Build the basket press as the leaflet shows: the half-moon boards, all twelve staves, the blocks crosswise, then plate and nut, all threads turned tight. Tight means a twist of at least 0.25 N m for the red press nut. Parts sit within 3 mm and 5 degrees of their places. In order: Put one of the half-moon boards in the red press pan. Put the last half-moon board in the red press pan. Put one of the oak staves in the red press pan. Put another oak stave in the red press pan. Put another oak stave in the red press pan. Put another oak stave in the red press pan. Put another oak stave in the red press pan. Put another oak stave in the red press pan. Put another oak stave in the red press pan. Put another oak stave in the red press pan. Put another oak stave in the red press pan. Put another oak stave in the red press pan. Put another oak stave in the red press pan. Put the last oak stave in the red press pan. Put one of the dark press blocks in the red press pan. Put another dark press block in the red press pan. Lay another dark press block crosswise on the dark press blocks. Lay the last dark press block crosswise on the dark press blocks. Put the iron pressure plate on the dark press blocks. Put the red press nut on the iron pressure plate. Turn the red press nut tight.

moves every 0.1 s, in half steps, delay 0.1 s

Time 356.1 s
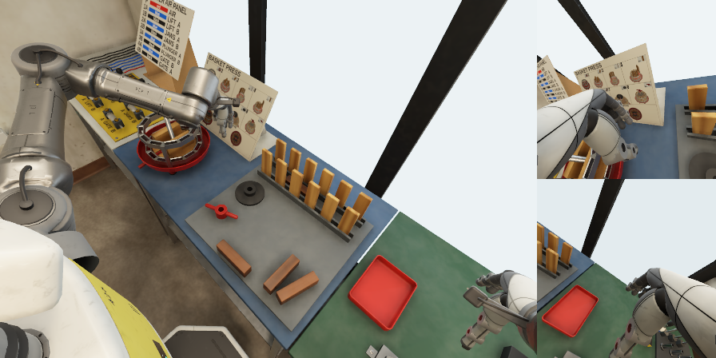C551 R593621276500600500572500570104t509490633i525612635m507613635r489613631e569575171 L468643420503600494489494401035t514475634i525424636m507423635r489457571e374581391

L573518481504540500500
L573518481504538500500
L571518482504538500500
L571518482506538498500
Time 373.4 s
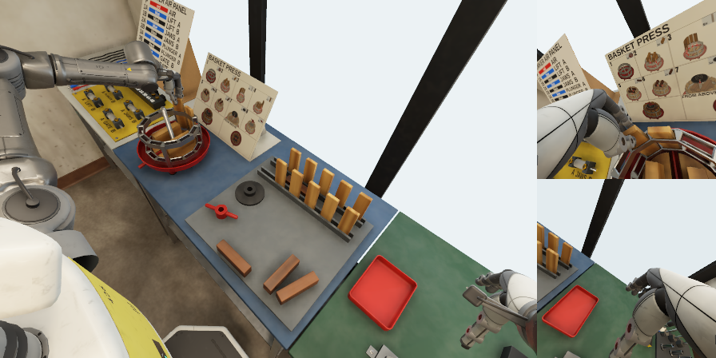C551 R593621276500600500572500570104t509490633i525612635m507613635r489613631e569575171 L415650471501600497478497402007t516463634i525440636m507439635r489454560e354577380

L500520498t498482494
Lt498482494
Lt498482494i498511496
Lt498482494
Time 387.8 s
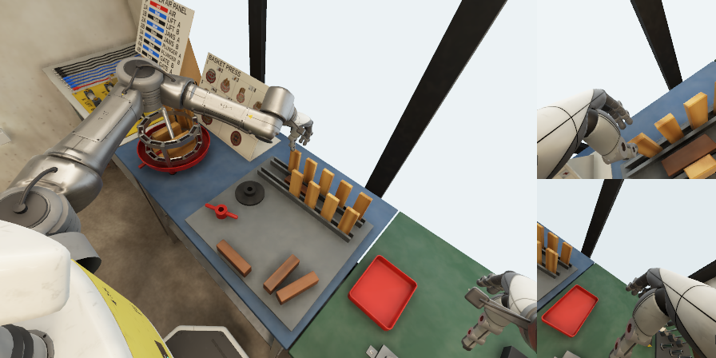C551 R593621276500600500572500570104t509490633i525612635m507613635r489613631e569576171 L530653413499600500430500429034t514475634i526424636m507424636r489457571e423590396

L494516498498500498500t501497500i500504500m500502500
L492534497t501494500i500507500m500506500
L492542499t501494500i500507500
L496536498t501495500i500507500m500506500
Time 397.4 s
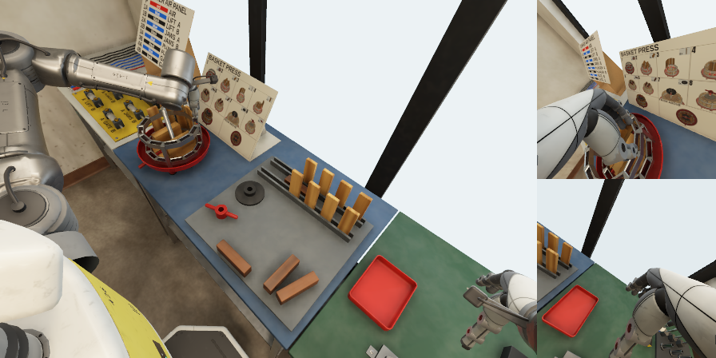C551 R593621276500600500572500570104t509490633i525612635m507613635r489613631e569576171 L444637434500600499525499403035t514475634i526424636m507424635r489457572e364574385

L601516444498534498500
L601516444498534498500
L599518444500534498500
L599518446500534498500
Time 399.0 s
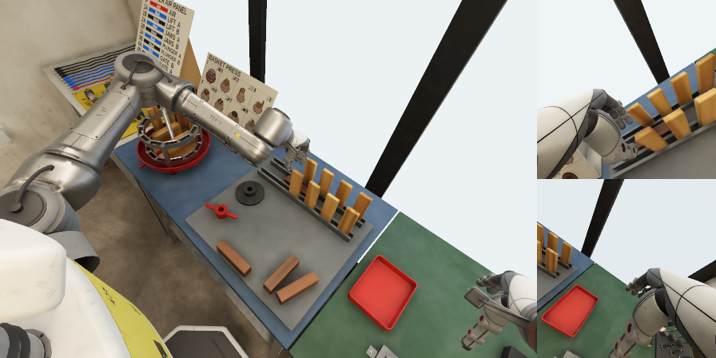C551 R594621276500600500572500569104t509490633i525612635m507613635r489613631e569575171 L527652389499600500433499426035t514475634i526424636m507424635r489457572e425587396

hold
hold
L496498500500500500500
hold
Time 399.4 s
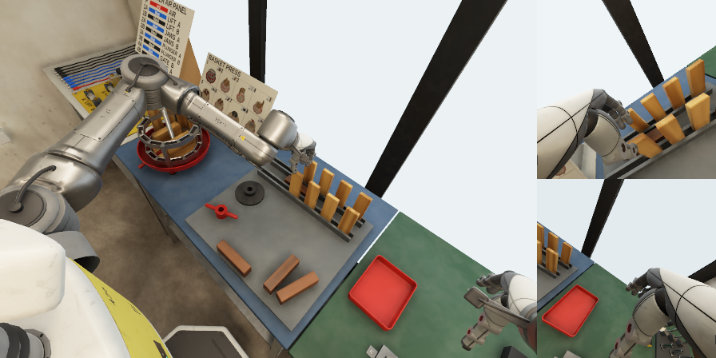C551 R593621276500600500572500570104t509490633i525612635m507613635r489613631e569575171 L530653388500600500431500427035t514475634i526424636m507424635r489457572e426588395

hold
hold
hold
L494498502
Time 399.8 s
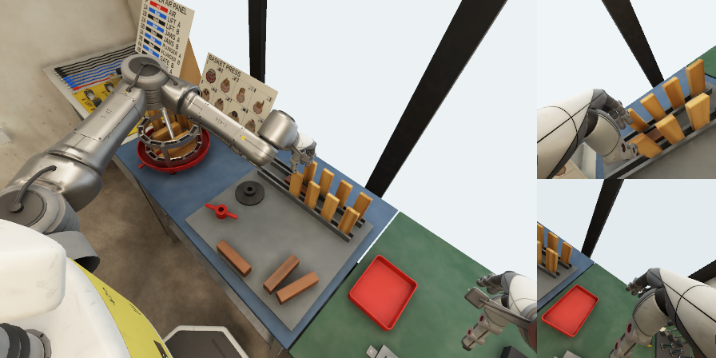C551 R593621276500600500572500570104t509490633i525612635m507613635r489613631e569575171 L530653388500600500431500427035t514475634i526424636m507424635r489457572e427588395

L494498502
hold
hold
L494516498500496500500t500499500i500502500m500502500
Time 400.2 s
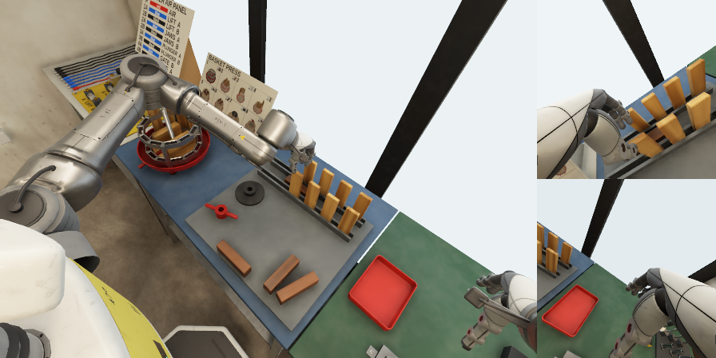C551 R593621276500600500572500570104t509490633i525612635m507613635r489613631e569575171 L529653388500600500431500427035t514475634i526424636m507424635r489457572e426588395

L494534496500494498500t501496500i500506500m500505500
L494542496m500505500
L496536498500498500500t501496500i500506500m500505500
L496520500t501497501i500506500m500505500
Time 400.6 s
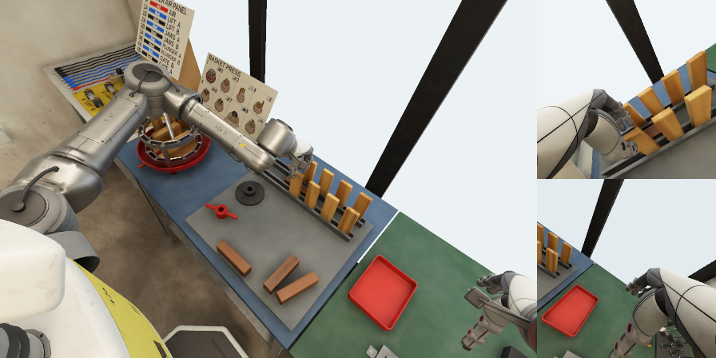C551 R593621276500600500572500570104t509490633i525612635m507613635r489613631e569575171 L529660388500600500433500426026t515471634i526429636m507429635r489457572e426592395

Lt500497501i500506500m500505500
L498498498t501496500i500506500m500505500
Lt501494500i500506500m500505500
Lt501494500i500506500m500505500
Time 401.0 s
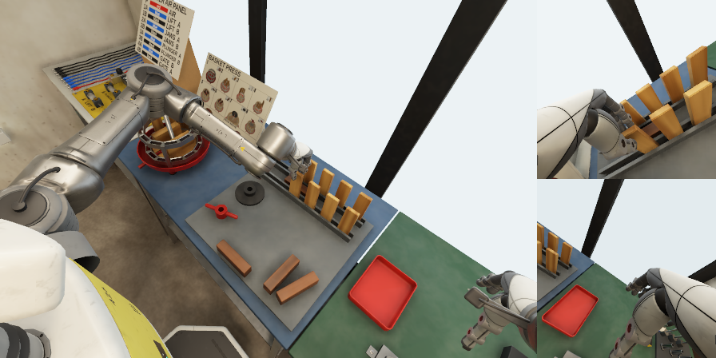C551 R593621276500600500572500570104t509490633i525612635m507613635r489613631e569575171 L529662388500600500434500425017t515468635i526436636m507434635r489457572e427594395

Lt501495500i500507500m500505500
Lt500499500i499502500m500503500
Lt501492497i498504498m500503498r500500499
Lt502484495i498507497m500505497r500500497
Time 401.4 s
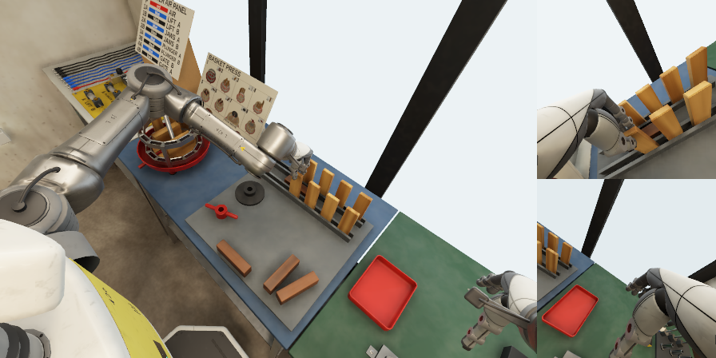C551 R593621276500600500572500570104t509490633i525612635m507613635r489613631e569575171 L529661388500600500434500425009t516465635i526441637m507439636r489457572e427594395

Lt502480493i498509496m500507496
L496494500t502481494i498510496r500500497
L496468500t502481494i498511496m499508496r500500497e502474498
L494438500t502482494r500500497
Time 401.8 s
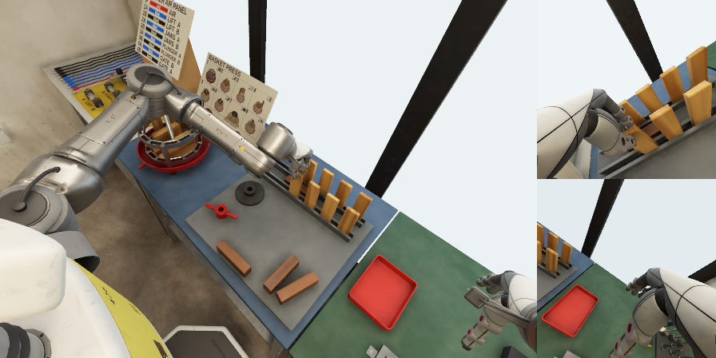C551 R593621276500600500572500570104t509490633i525612635m507613635r489613631e569575171 L529661388500600500434500425007t516463634i526441636m507439635r489457568e427594395

L482414505500502500500t502482494r500500497
L465404514498506500500t502482494i497510496r500499497
L436420528498514500500t502482494r500499497
L410442540500518500500t502482494r500499497e396462504
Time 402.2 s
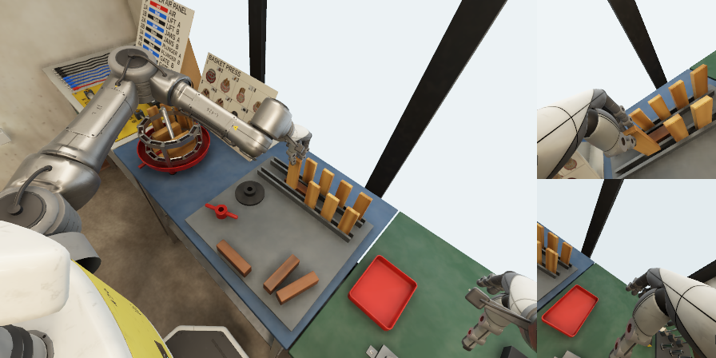C551 R594621276500600500572500570104t509490633i525612635m507613635r489613631e569576171 L524643390500600500431500428007t516463634i526441636m507439635r489456564e421584396

L397458545500520500500t502482494r500499498e380468500
L395460547500522500500t502482494e381468489
L395462547498522502500t502482494r500498499
L397460545498522500500t501482494
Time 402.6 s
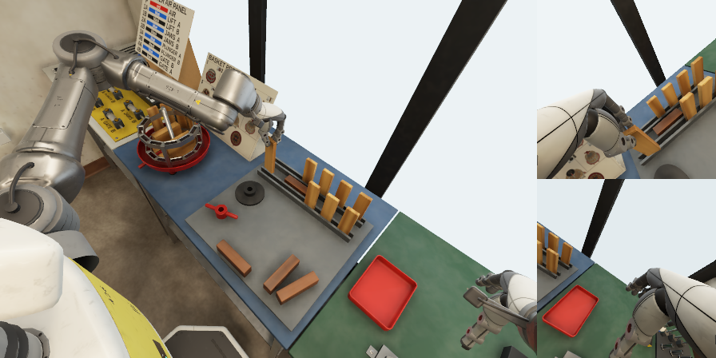C551 R593621276500600500572500570104t509490633i525612635m507613635r489613631e569575171 L503634399501600500421501439007t516463634i526440636m507439635r489455561e397576395

L398462542500522500500t501482494
L397462545500522500500t501482494
L397462545500522502500t501482494
L397462545500520502500t501482494
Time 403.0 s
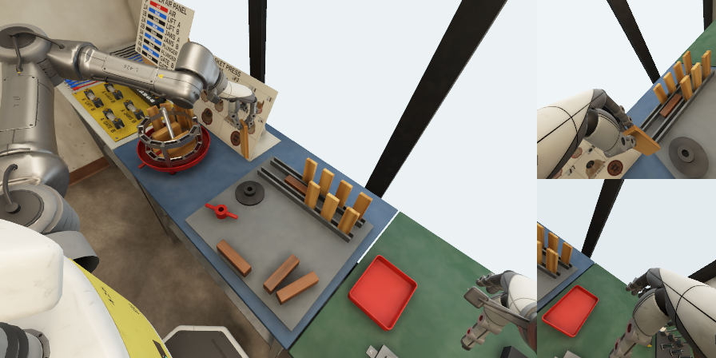C551 R593621276500600500572500570104t509490633i525612635m507613635r489613631e569575171 L485628407501600500413501451007t516463634i526440636m507439635r489454561e373571388

L397460545500520500500t501482494
L397460545498522500500t501482494
L398460542500522502500t501482494
L398460542500522502500t501482494
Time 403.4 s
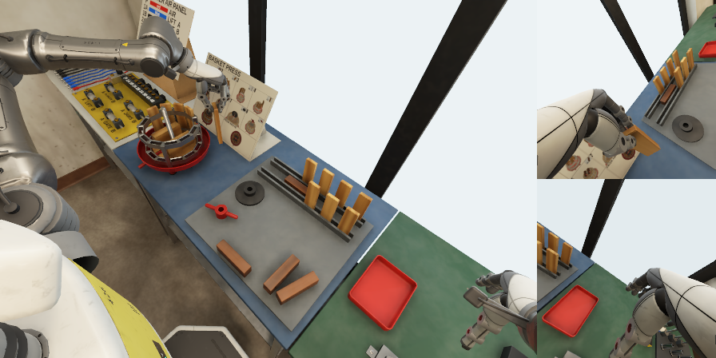C551 R593621276500600500572500570104t509490633i525612635m507613635r489613631e569575171 L461619418501600500406501467007t516463634i526440636m507439635r489454561e356568378

L396462543500522502500t501482494
L397462545498522502500t501482494
L397462545498522502500t501482494
L398462542500522502500t501482494
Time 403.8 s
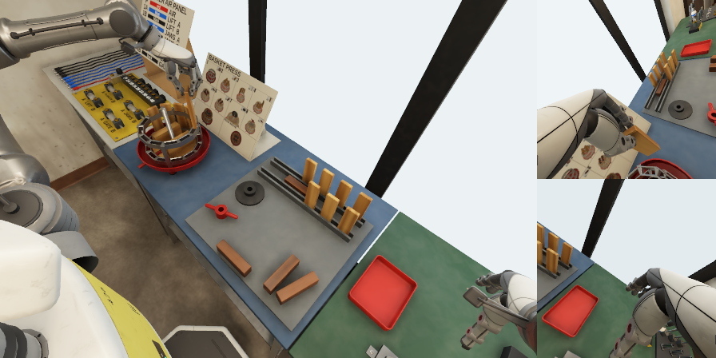C551 R593621276500600500572500570104t509490633i525612635m507613635r489613631e569575171 L439611427501600500402501482007t516463634i526440636m507439635r489454561e346566371

L398464542500522502500t501482494m499507497
L396464543500522502500t501482494
L395474545500522504500t501482494
L397486545498522504500t501482494m500507497
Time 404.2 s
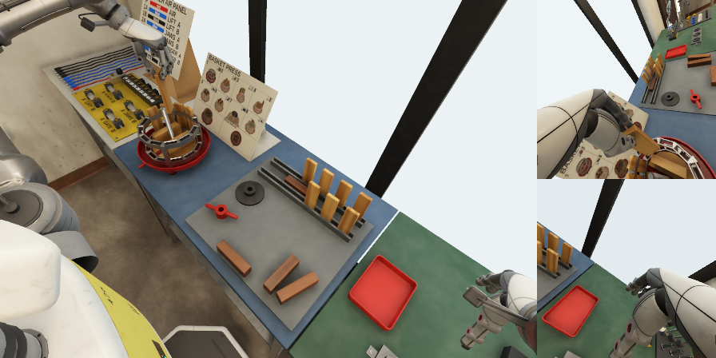C551 R593621276500600500572500570104t509490633i525612635m507613635r489613631e569575171 L420604436502600500400502496007t516463634i526440636m506439635r489454561e344566368

L408506540498520504500t500482494
L420526533500518504500t500482494
L422548531500518504500t500482494
L420560531500516502500t500482494
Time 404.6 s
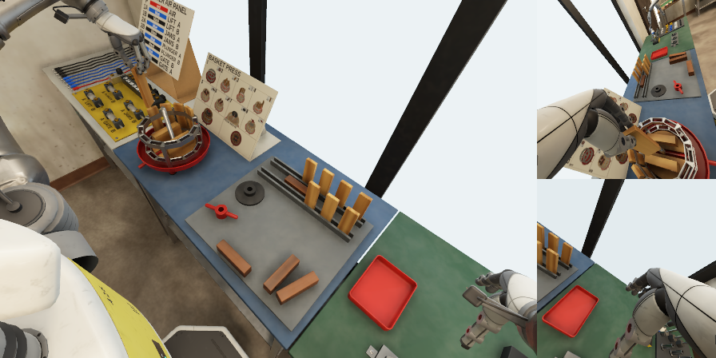C551 R593621276500600500572500570104t509490633i525612635m507613635r489613631e569575171 L399606445501600500401501512007t516463634i526440636m507439635r489454561e346566370

L432556528500514502500t500482494
L447544521500512502500t500482494e530508526
L471524510t500482494
Lt500482494
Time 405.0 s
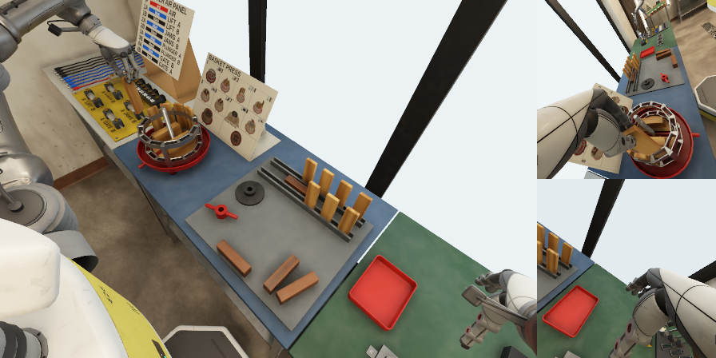C551 R593621277500600500572500570104t509490633i525612635m507613635r489613631e569575171 L386617451501600500402501521007t516463634i526440636m507439635r489454561e350569375

Lt500482494
L500496494500500502500t500482494
L500500496t500482494
L504524496500498502500t500482494
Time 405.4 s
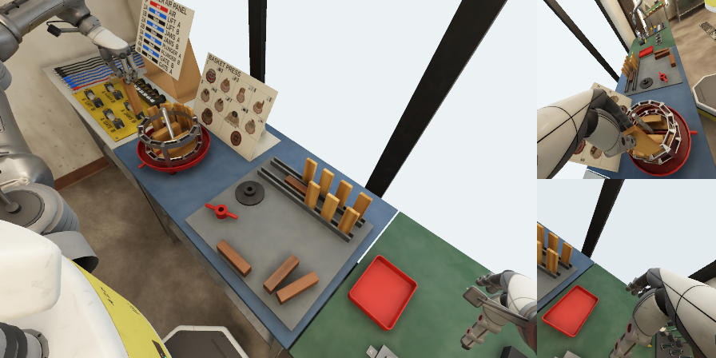C551 R593621276500600500572500570104t509490633i525612635m507613635r489613631e569576171 L385617451500600500402500522007t516463634i526440636m507439635r489454561e351569375

L508546496500496502500t500482494
L504552494500496500500t500482494
L500550494t499482494
L500556496500498500500t499482494
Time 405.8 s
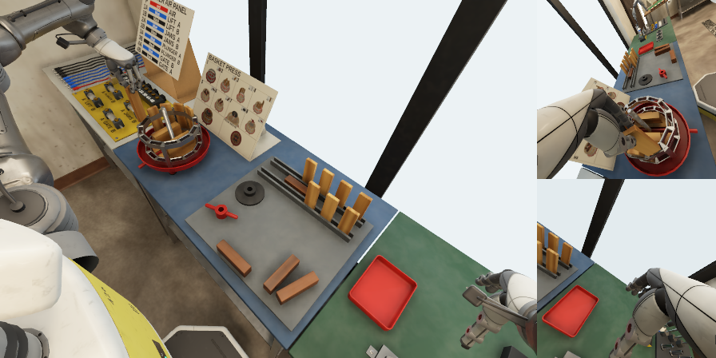C551 R593621276500600500572500570104t509490633i525612635m507613635r489613631e569576171 L386627451500600499402500520007t516463634i526440636m507439635r489454561e350570375

L500568498t499482494
L500578498t499482494
L498578496t499482494
L500566496t499482494
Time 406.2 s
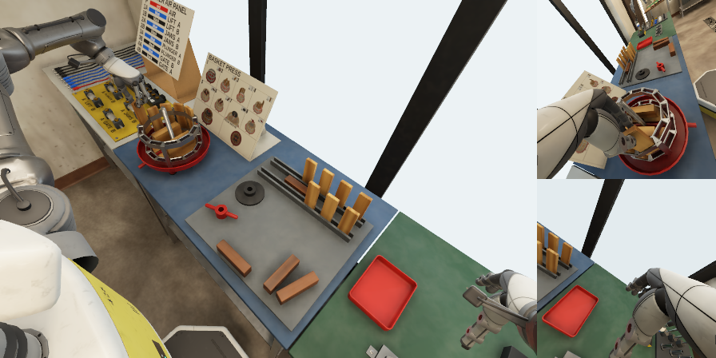C551 R593621276500600500572500570104t509490633i525612635m507613635r489613631e569576171 L386640451500600499402500519007t516463634i526440636m507439635r489454561e351572376

L498550496t499482494
L498538496t499482494
L500530496t499482494
L500518496t499482494
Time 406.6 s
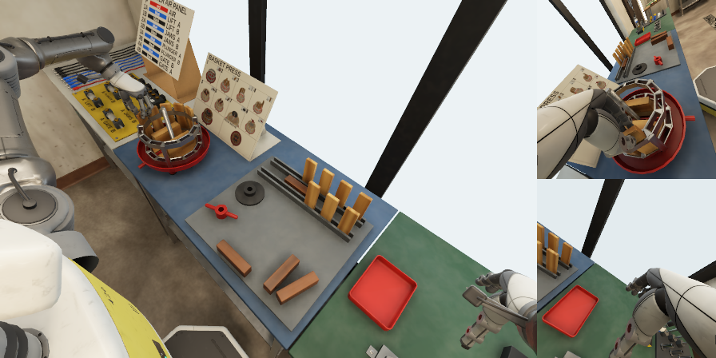C551 R593621276500600500572500570104t509490633i525612635m507613635r489613631e569576171 L386653451500600499402500519007t516463634i526440636m507439635r489454561e352575378

Lt499482494
Lt499482494
Lt499482494
Lt499487496i499508497m500505498
L500496498t500495499i500503499m500502499
L500494498t500501500i499500500m500499500
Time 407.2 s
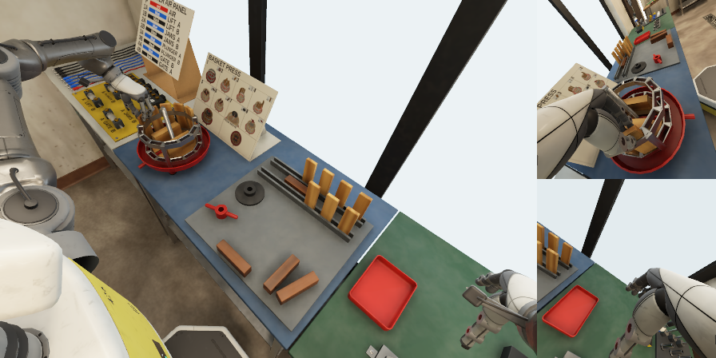C551 R593621276500600500572500570104t509490633i525612635m507613635r489613631e569576171 L386655451500600499402500519008t516463634i526440636m507439635r489454561e353576379

L500492496i499499500
L500488496m500499500
L500468498t500501500i500499500m500499500
L504446498t500503500i500497500m500497500
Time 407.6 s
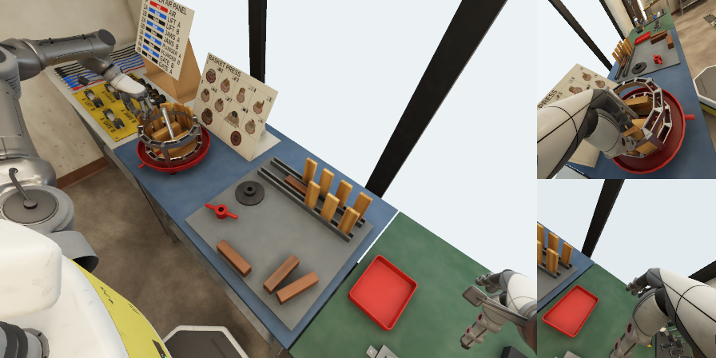C551 R593621276500600500572500570104t509490633i525612635m507613635r489613631e569576171 L386654450500600499402500519011t516465635i525438636m507438636r489454561e352576379

L517420491500498500500t499506499i500492499m500494499r500501503
L539408484500494500500t499508499i500489499m500491500r500502506
L557418476500490500500t499509499i500488499m500489500r500503507
L570442474500486500500t499505500i500493500r500501506
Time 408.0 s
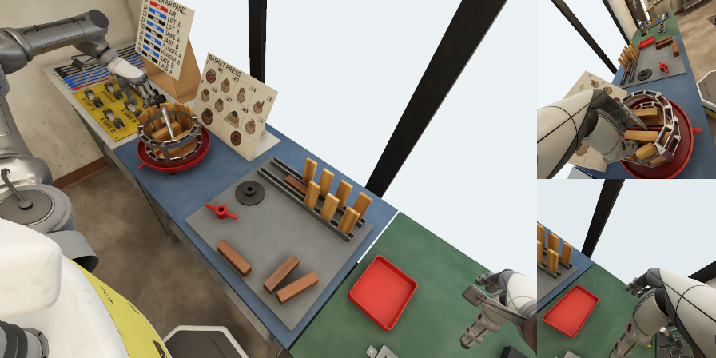C551 R593621276500600500572500570104t509490633i525612635m507613635r489613631e569576171 L390639450499600499401500517023t515471634i525431635m507431635r489455564e349572375

L586468471500484500500t500501500r500501504
L598488468500482498500m500499500r500500503
L606500463500482498500
L610502461502480498500
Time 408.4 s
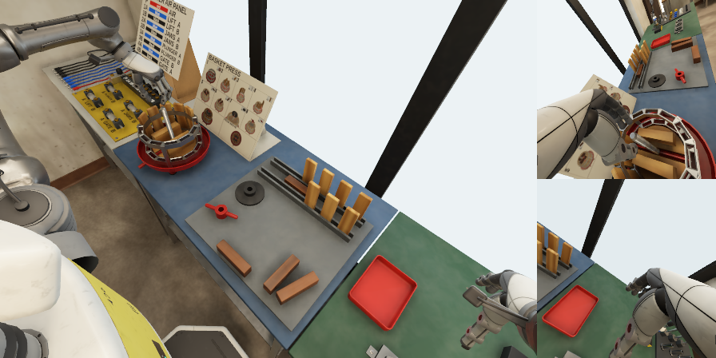C551 R593621276500600500572500570104t509490633i525612635m507613635r489613631e569576171 L410632443499600499400499504035t514475634i525424635m507424635r489457571e346569372

L610508461502480498500
L610514461502480498500
L608518461500482498500e527500522
L608518463500482498500
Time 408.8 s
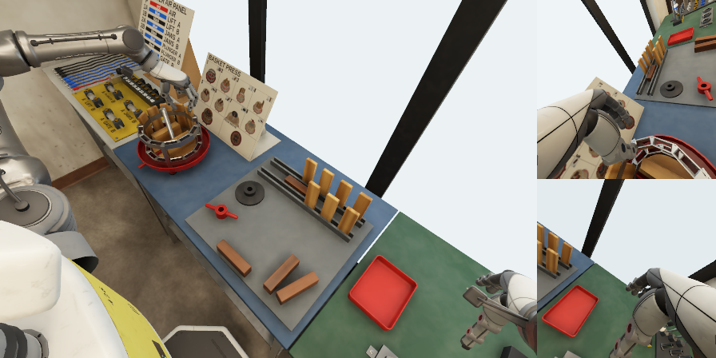C551 R593621276500600500572500570104t509490633i525612635m507613635r489613631e569576171 L433634435499600500401499489035t514474634i525424635m507424635r489456571e348569373

L610516463502480500500
L608520461502480500500
L608520461502480498500
L606522463500480498500
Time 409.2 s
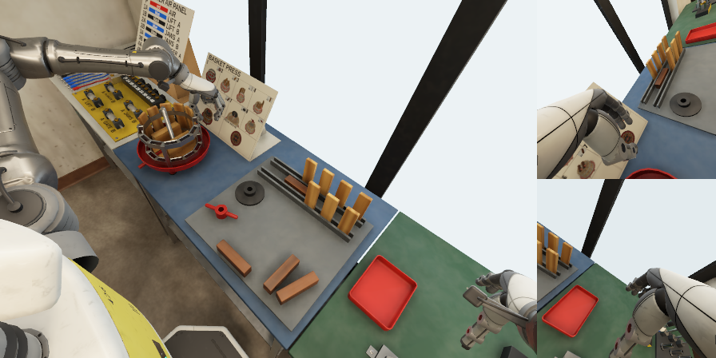C551 R593621276500600500572500570104t509490633i525612635m507613635r489613631e569575171 L456638428499600500403499475035t514474634i525424635m507424635r489456571e356570379

L606522463500480498500e573512542
L608522463502480500500
L608520463502482500500
L606520463502482500500
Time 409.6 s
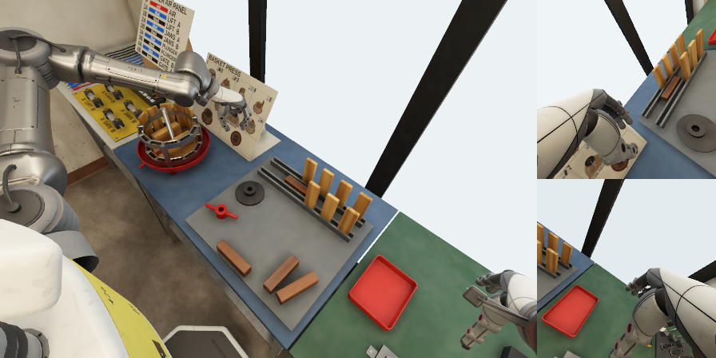C551 R593621276500600500572500569104t509490633i525612635m507613635r489613631e569575171 L479642420499600499408499462035t514474634i525424635m507424635r489456571e370572387

L606520463502480498500
L606520463502480498500
L606520465500480500500e610524523
L606520465500480500500e617524517
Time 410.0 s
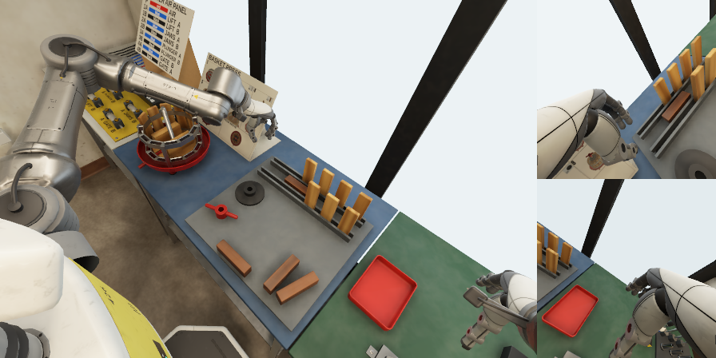C551 R593621276500600500572500569104t509490633i525612635m507613635r489613631e569575171 L502646413499600499414499449035t514474634i525424635m507424635r489456571e389578394

L608518463502480500500e619524509
L606520463502480498500
L606520463502480500500
L602518466502480500500
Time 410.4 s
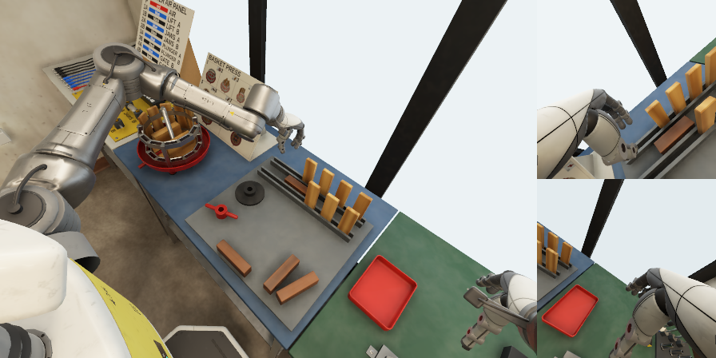C551 R593621276500600500572500569104t509490633i525612635m507613635r489613631e569576171 L525650406499600499422499437035t514474634i525424635m507424635r489456571e413583396

L586514471502484500500
L565510478502488498500e579514481
L533506488
hold
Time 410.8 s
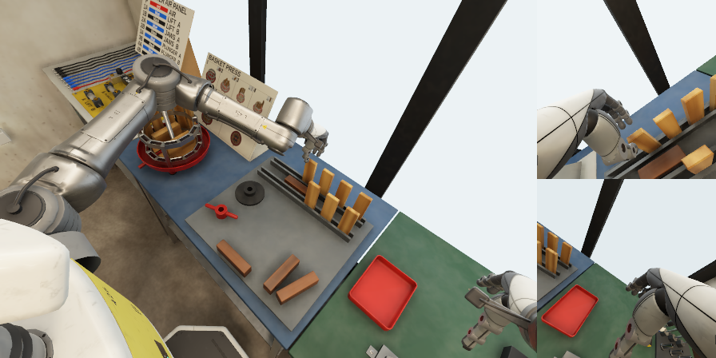C551 R594621276500600500572500570104t509490633i525612635m507613635r489613631e569575171 L542653400499600500429499429035t514474634i525424635m507424635r489456571e434587393

L494500502500500500500
L494498502
hold
hold
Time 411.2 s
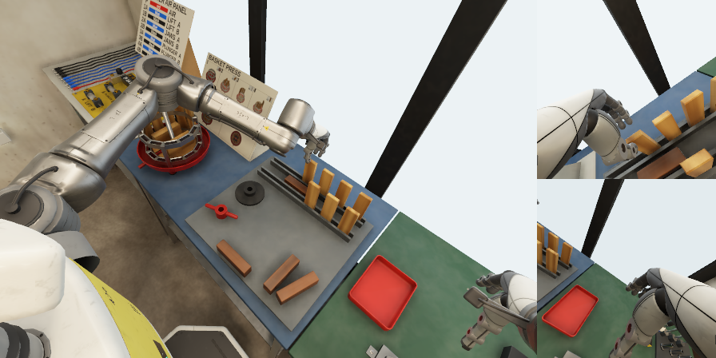C551 R593621276500600500572500570104t509490633i525612635m507613635r489613631e569575171 L542654400499600500429499429035t514474634i525424635m507424635r489456571e436587393

hold
L496514502500498498500t500498501i500504500m500503500
L494532506500496498500t501496501i500505500m500505500
L494538506i500505500m500505500
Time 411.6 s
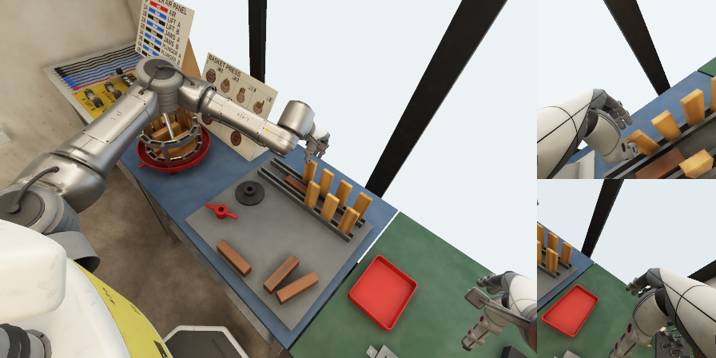C551 R593621276500600500572500570104t509490633i525612635m507613635r489613631e569575171 L542655400499600500430499429034t515474634i525425635m507424635r489456571e436588393

L496532502t501495500i500505500m500505500
L498518498500500498500t501495500i500505500m500505500
L498504498t501495500i500505500m500505500
Lt501495500i500505500m500505500
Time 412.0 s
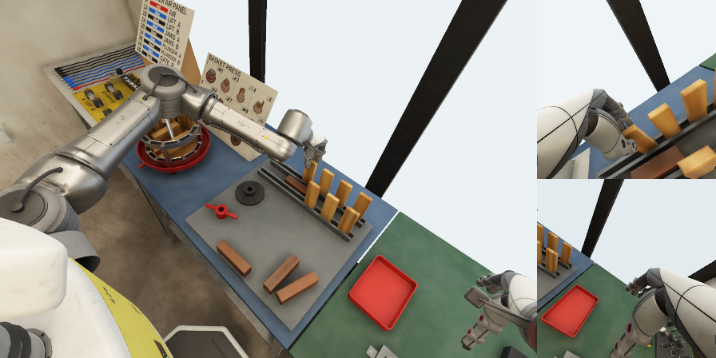C551 R593621276500600500572500570104t509490633i525612635m507613635r489613631e569575171 L542662401500600500431500428021t515468635i525432636m507431635r489456571e436592393

Lt501495500i500505500m500505500
Lt501495500i500506500m500505500
Lt501495500i500506500m500505500
Lt500496499i500502499m500501499
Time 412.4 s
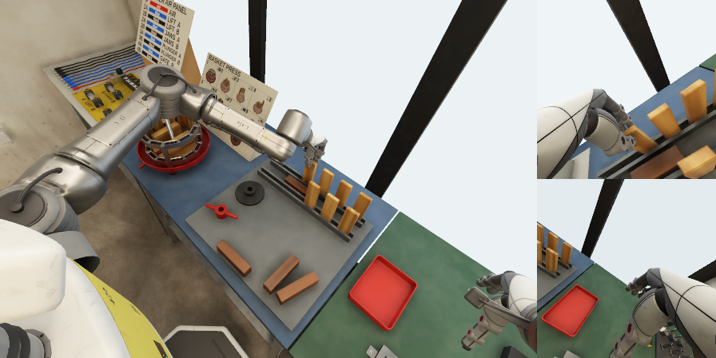C551 R593621276500600500572500570104t509490633i525612635m507613635r489613631e569575171 L542661401500600500431500428010t516463635i526438636m507438636r489456571e436593393

Lt501489496i499504498m500503498r500500498
Lt502482493i498507496m499506496r500500497
Lt502482493i498509496m499508496r500500497
L496494500t502483494m499509496r500500497
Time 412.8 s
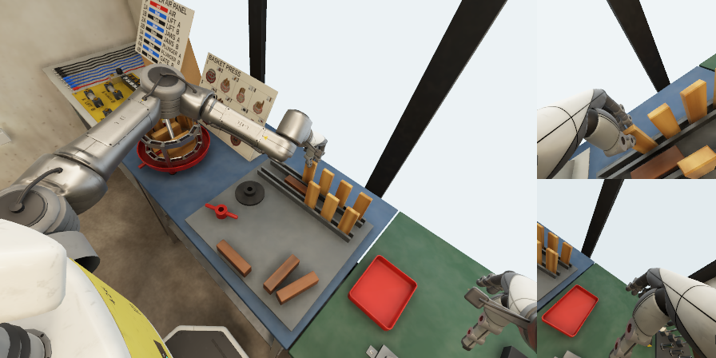C551 R593621276500600500572500570104t509490633i525612635m507613635r489613631e569575171 L542662401500600500431500428007t517461634i526438635m507438635r489456569e436593393

L496470500t501483495i498510497m500508497r500500497
L494444500t501483495r500500497
L478424503500502500500t501483494r500499497e484450501
L456420509500504500500t501483494r500499497
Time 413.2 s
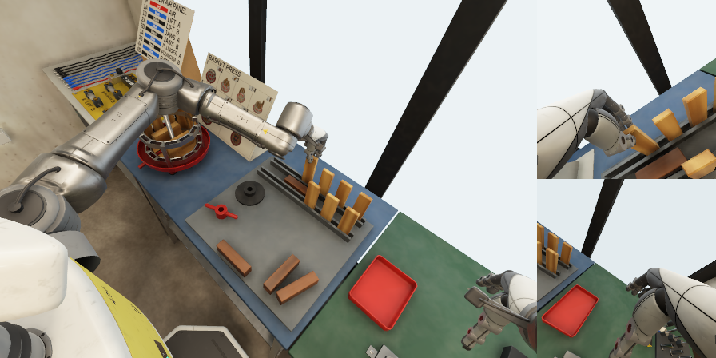C551 R593621276500600500572500570104t509490633i525612635m507613635r489613631e569575171 L541654401500600500430500428007t517461634i525438636m507438635r489456565e435590393

L429434516500506500500t501483494r500499497
L405456522500508500500t501483494
L393470527498510500500t501483494r500499498
L391474527498510502500t501483494
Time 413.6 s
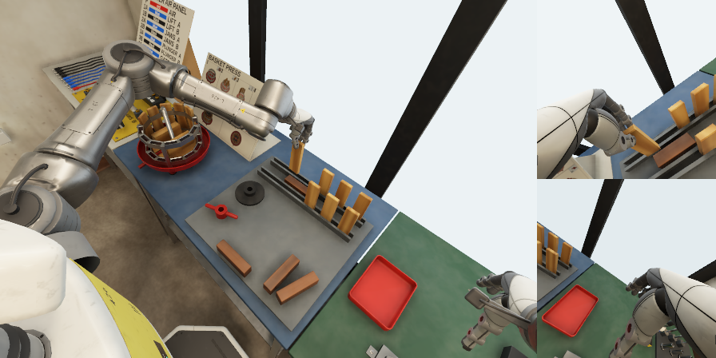C551 R593621276500600500572500570104t509490633i525612635m507613635r489613631e569575171 L529643404501600501428501431007t517461634i525438636m507438635r489455562e420581395

L391474525500510502500t501483494r500498499e396474497
L391474523500510500500t501483494
L391474525498510500500t501483494
L391474525498510502500t501483494
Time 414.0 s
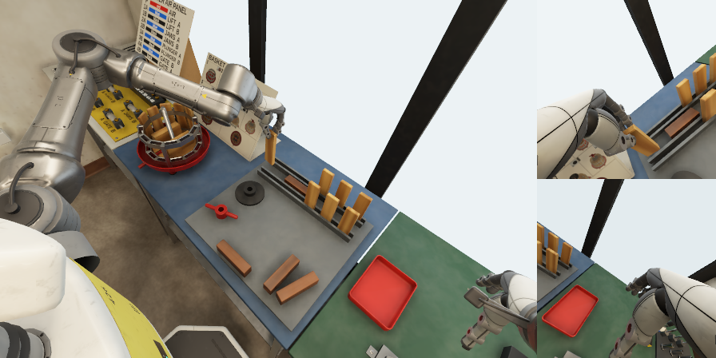C551 R593621276500600500572500570104t509490633i525612635m507613635r489613631e569575171 L504637410501600501422501437007t517461634i525438636m507438635r489453560e396576395

L391476527498510502500t501483494
L393476527500510500500t501483494
L393474525500510500500t501483494
L393472523500508502500t501483494
